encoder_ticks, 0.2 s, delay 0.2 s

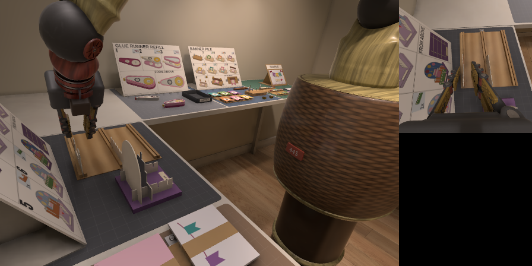R joints 1 49 17 77 -57 43 -58, 744 -172 116, 13 -58 -81, -98 -22 0, 30. Torso joints 326. Camera 669 389 356, -37 -83 -42, -93 37 8
2060,2610,2245,2919,1395,2539,1388,30,326

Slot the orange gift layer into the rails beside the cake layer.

2066,2658,2257,2882,1365,2516,1416,30,326
